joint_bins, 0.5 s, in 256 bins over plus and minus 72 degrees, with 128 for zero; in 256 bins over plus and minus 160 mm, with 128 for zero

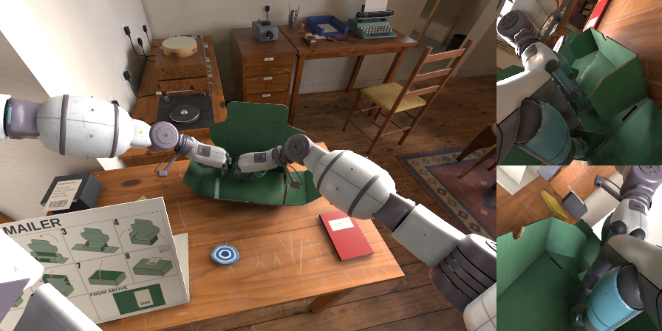R joints 81 11 -81 78 106 -45 -78, 618 295 807, 9 40 -91, -46 83 31, 0, tips 20 45 153, 24 72 155, 8 54 93. L joints 101 81 -112 112 -61 12 97, 602 371 831, 45 0 -89, -32 94 -16, 0, tips 19 -48 153, 26 -64 155, 9 -56 79. Torso joints 479. Base. Head 29 48. Camera 181 35 1439, 58 32 -75, 48 -88 0

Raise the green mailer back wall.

134 130 126 136 128 130 137 26 129 129 129 128 128 128 128 128 128 130 128 125 129 122 126 133 1 125 128 128 128 128 128 128 128 128 128 128 128 128 128 128
